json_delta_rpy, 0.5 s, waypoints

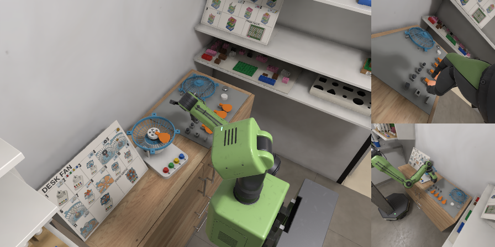R 477 -482 945, -5 0 -100, 10 -99 0, 15, tips 15 26 124, 15 68 125, 6 43 74, -10 40 66. Base. Camera -22 421 2041, 35 -57 -74, -85 -53 1

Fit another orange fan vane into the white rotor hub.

{"arm": {"position": {"x": -34.5, "y": -55.7, "z": -59.8}, "rotation": {"roll": -0.4, "pitch": 0.9, "yaw": -21.2}, "thumb": {"thumb_x": -0.1, "thumb_y": -0.1, "thumb_z": 0.0}, "index": {"index_x": -0.1, "index_y": 0.0, "index_z": -0.2}, "middle": {"middle_x": -0.1, "middle_y": -0.3, "middle_z": -0.5}, "ring": {"ring_x": 0.0, "ring_y": 0.0, "ring_z": 0.1}}, "base": {"forward": -0.1, "left": 0.0, "turn_left": 0.0}}
